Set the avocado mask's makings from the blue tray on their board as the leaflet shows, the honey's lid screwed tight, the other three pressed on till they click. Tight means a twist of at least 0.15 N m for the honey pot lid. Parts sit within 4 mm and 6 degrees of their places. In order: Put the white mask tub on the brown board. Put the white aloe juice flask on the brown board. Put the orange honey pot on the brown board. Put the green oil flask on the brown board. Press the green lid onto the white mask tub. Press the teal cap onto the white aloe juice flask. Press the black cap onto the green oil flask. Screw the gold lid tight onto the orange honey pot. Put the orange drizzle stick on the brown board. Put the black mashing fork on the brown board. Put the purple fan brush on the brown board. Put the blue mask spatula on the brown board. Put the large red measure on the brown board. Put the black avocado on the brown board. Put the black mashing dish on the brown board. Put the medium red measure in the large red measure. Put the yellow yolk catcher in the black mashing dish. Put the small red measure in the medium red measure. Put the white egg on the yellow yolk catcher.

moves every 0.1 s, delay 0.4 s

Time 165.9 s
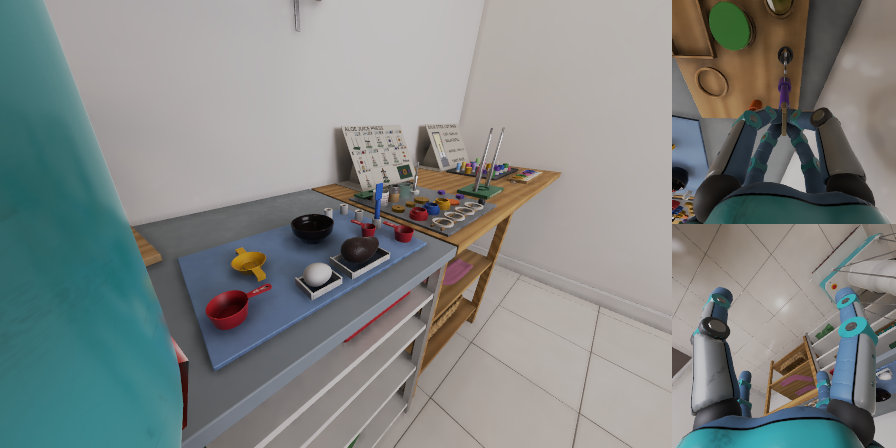C525 R628484207500600501436499577126t500427623i572500623m500572623r428500623e609450140 L345534369500600499401500485006t500510622i508500622m500491623r491500623e394451324 E550525

Lm498515491
Lm498515491r515500491
L500499500500499500500m498515491
L500499500500498500500m498515491
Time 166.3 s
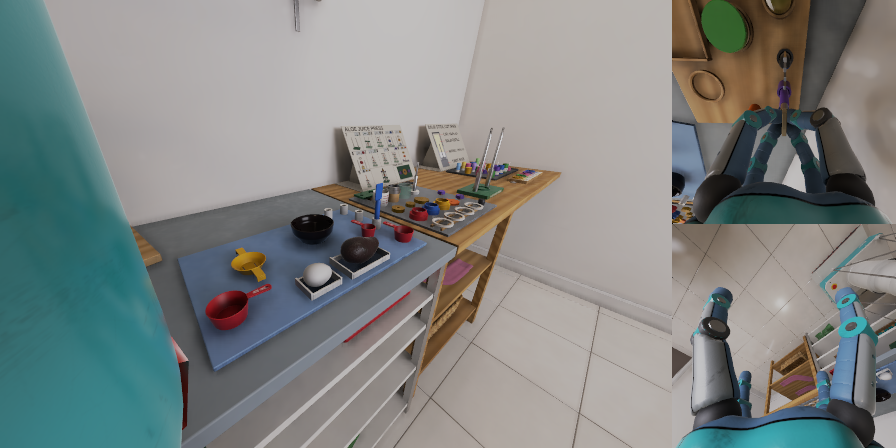C525 R628485207500600501436499577126t500427623i572500623m500572623r428500623e609450140 L345536369500600499401500485006t500510622i508500622m500491623r491500623e395452327 E550525

L499499499500497500500m498515491
L499499499500496500500m498515491
L500499500500496500500m498515491
L500499500m498515491
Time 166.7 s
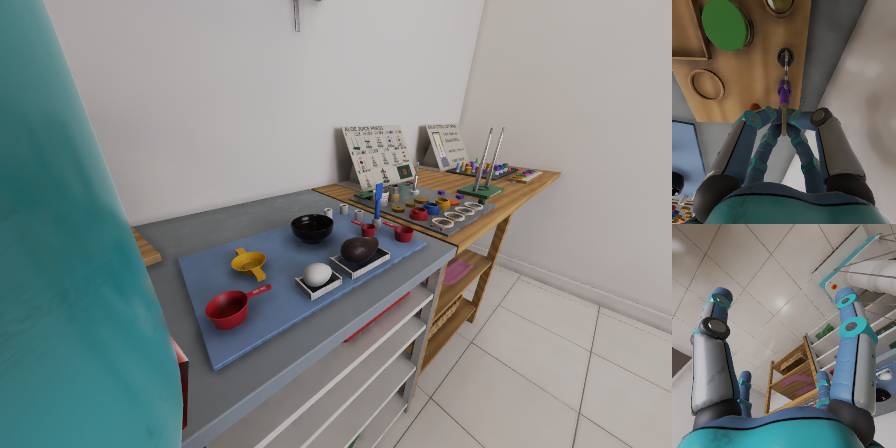C525 R628485207500600501436499577126t500427623i572500623m500572623r428500623e609450140 L345536369500600499401500484006t500510622i508500622m500491623r491500623e395452327 E550525

Lm498515491
Lm498515491
Lm498515491
Lt500494497i491500495m499510495r510500495
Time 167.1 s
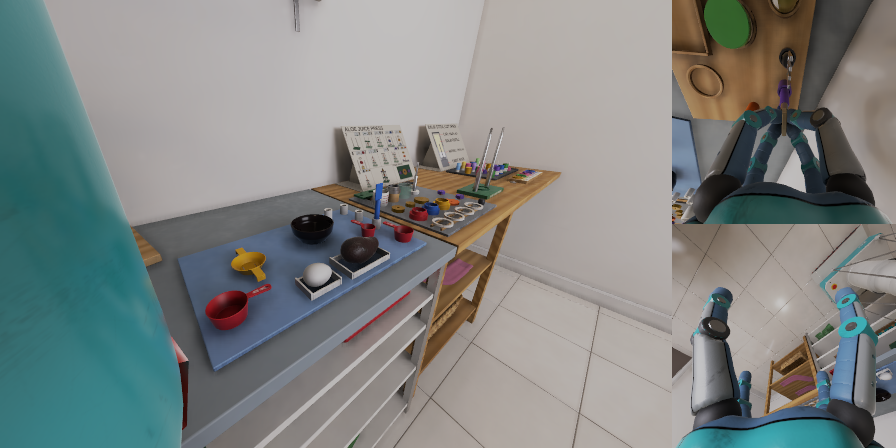C525 R628485207500600501436499577126t500427623i572500623m500572623r428500623e609450140 L345536369500600499402500479006t500510622i508500622m500491623r491500623e395452327 E550525

Lt500499499i498500499m500502499r503500499
Lt500501500i501500500m500499500r499500500
Lt500502500i502500500m500498500r498500500
Lt500503500i503500500m500497500r497500500
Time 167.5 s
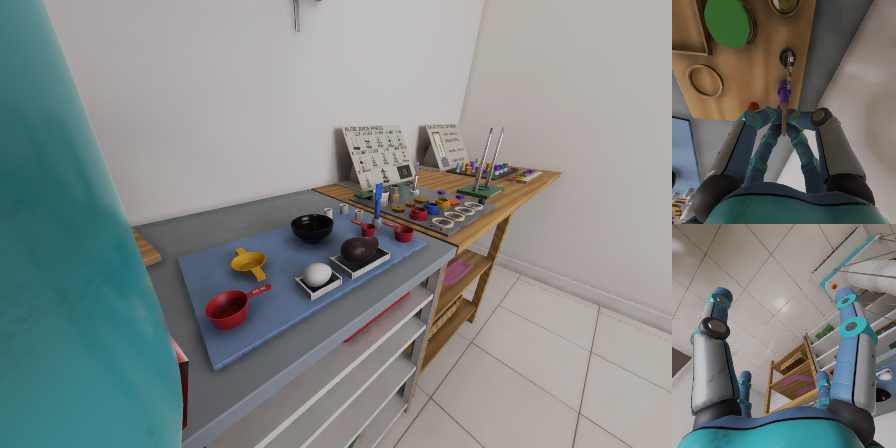C525 R628485207500600501436499577126t500427623i572500623m500572623r428500623e609450140 L345536369500600499402499479006t500510622i509500622m500491623r491500623e395452327 E550525

Lt500506500i507500500m500493500r494500500
Lt500515501i516500500m500484500r485500500
Lt500512501i514500500
Lt500507500i509500500m500491500r491500500
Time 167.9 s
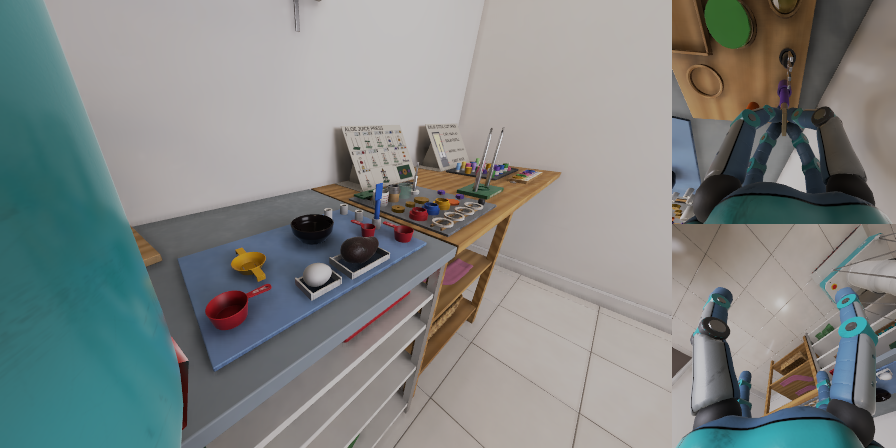C525 R628485207500600501436499577126t500427623i572500623m500572623r428500623e609450140 L345536369500600499402499479011t500513622i511500623m500489623r488500623e395452327 E550525

Lt500501500
L500495500
L499484500e500492497
L504474499e499482491
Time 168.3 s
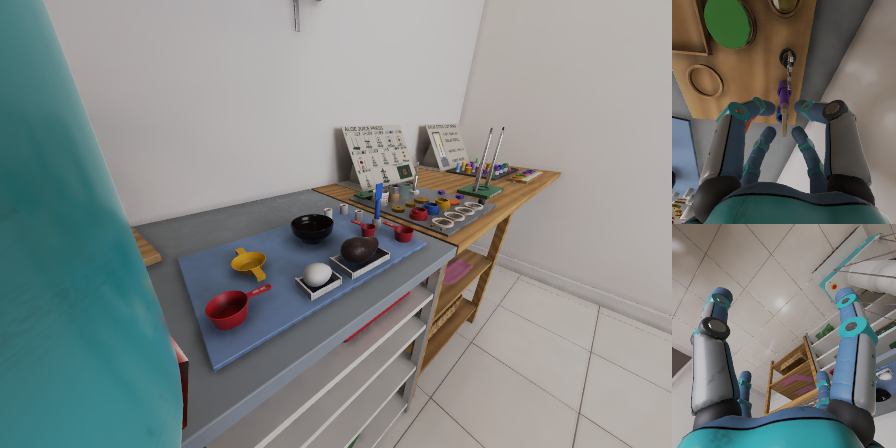C525 R628485207500600501436499577126t500427623i572500623m500572623r428500623e609450140 L345536369500600499402499479038t500526623i525500623m500475623r475500623e395452327 E550525

L519470501500501500500
L537473505500503499500
L552483509500503500500
L562495510500503500500
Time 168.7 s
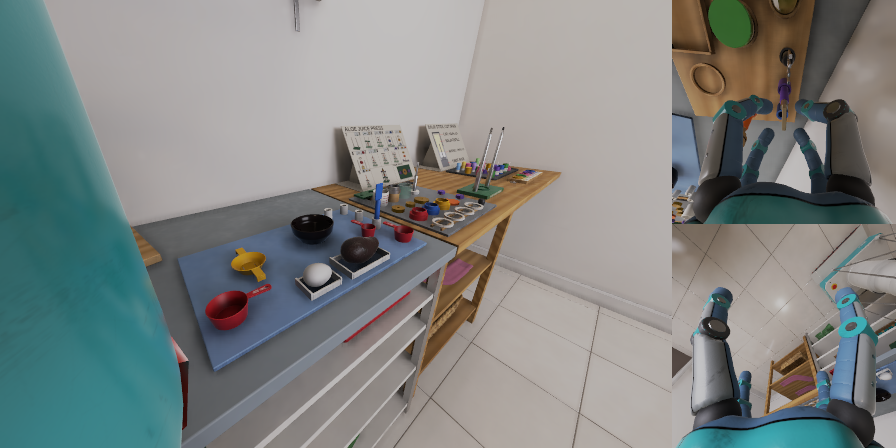C525 R628485207500600501436500577126t500427623i572500623m500572623r428500623e609450140 L346531368500600499402499479038t500525623i525500623m500474623r474500623e395448325 E550525

L567501510500503500500
L566501510500503499500
L566501509500503499500
L566501509500503499500
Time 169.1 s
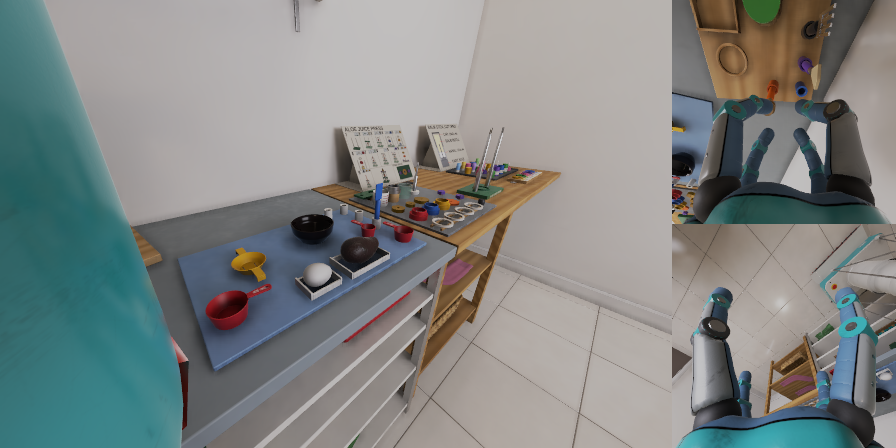C525 R628485207500600501436500577126t500427623i572500623m500572623r428500623e609450140 L366524372499600498401499483038t500525623i525500623m500474623r474500623e396435317 E550525

L565501509500503499500
L565501509500503499500
L565501509500502499500e505509513
L565501509500502500500e503514516
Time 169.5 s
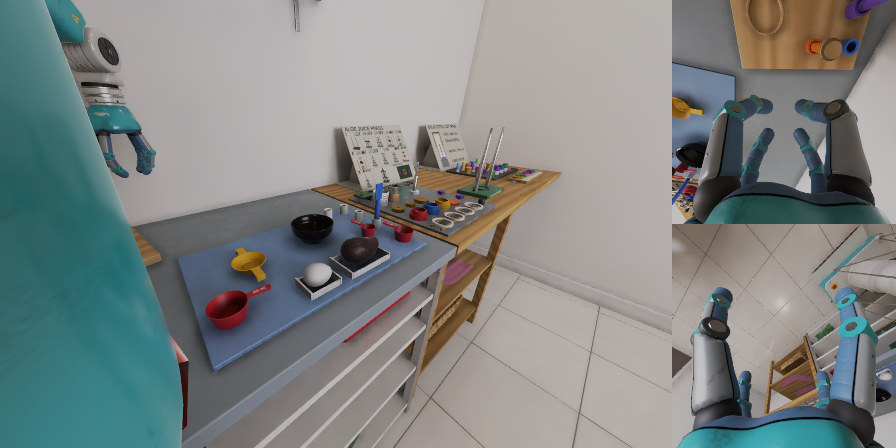C525 R628485207500600501436500577126t500427623i572500623m500572623r428500623e609450140 L394526376499600498401499488038t500525623i525500623m500474623r474500623e401431317 E550525

L566501509500503500500e502520519
L565502508500503499500e501529523
L565501509500503499500
L565500510501502499500
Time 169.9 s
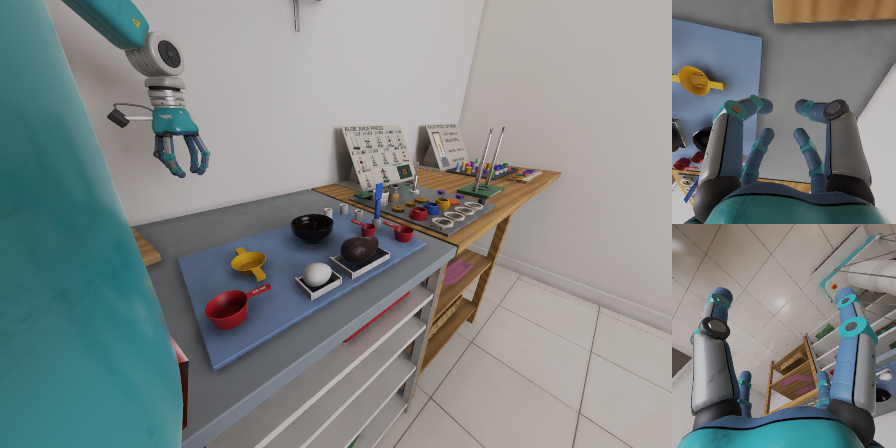C525 R628484207500600501436500577126t500427623i572500623m500572623r428500623e609450140 L423527380499600499400499492038t500525623i525500623m500474623r474500623e404434323 E550525

L564501510501502499500
L564501509500503500500e525561533
L566501509500503500500
L566501509501503500500
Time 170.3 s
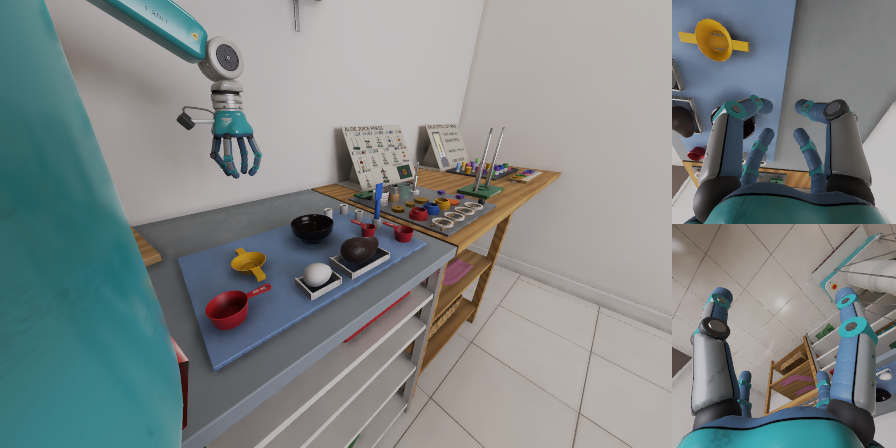C525 R628485207500600501436499577126t500427623i572500623m500572623r428500623e609450140 L451528384500600499400500496038t500525623i525500623m500474623r474500623e404451334 E550525

L565502508501503500500
L565501508500503499500
L565501509500503499500
L564502509501503500500
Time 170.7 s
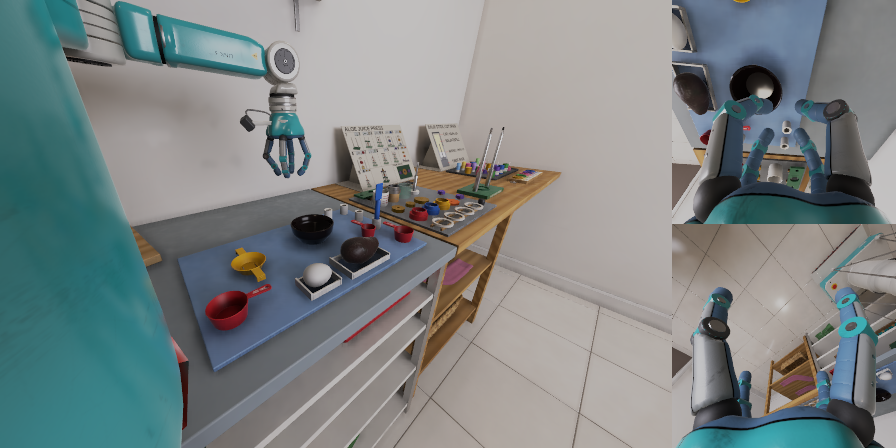C525 R628485207500600501436500577126t500427623i572500623m500572623r428500623e609450140 L479530388500600499400500500038t500525623i525500623m500474623r474500623e419474348 E550525

L563502508501502500500
L559502507501502500500
L547502506501502500500
L532502504501502499500
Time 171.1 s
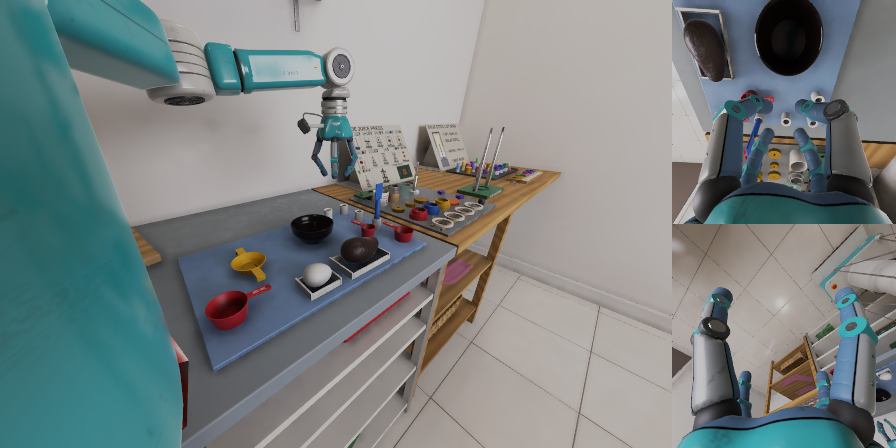C525 R628485207500600501436500577126t500427623i572500623m500572623r428500623e609450139 L507531392500600499400500505038t500525623i525500623m500474623r474500623e447483353 E550525

L515501502
hold
hold
L499499500500500500500
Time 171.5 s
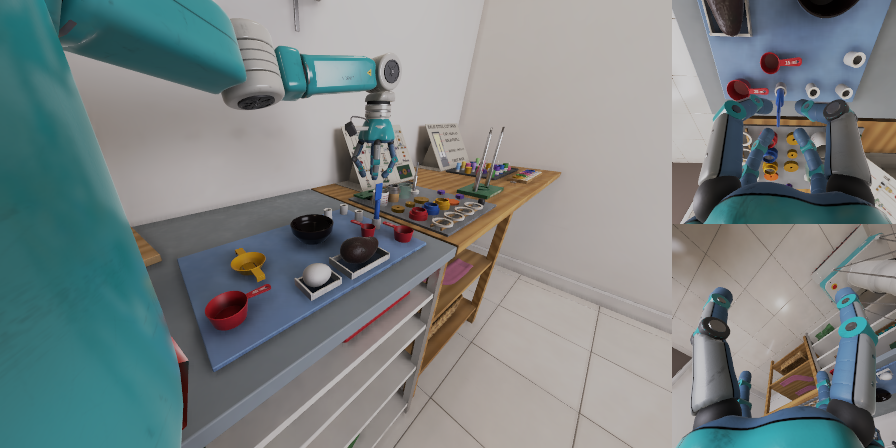C525 R628485207500600501436499577126t500427623i572500623m500572623r428500623e609450140 L528532395500600499400500508038t500525623i525500623m500474623r474500623e471483350 E550525

L500498500
hold
hold
L499501500501503500500
